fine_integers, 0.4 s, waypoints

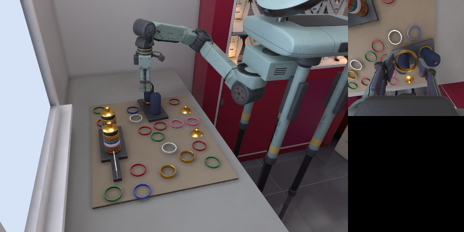R 667 -139 175, 1 -1 -100, -15 -99 1, 58. Base. Camera 811 860 691, -23 -79 -56, -97 25 4
66738,-13923,17528,31268,-2362,172,5790,0,0,0

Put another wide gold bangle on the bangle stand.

62542,-12228,17188,31328,-2378,23,4814,2,-1,0
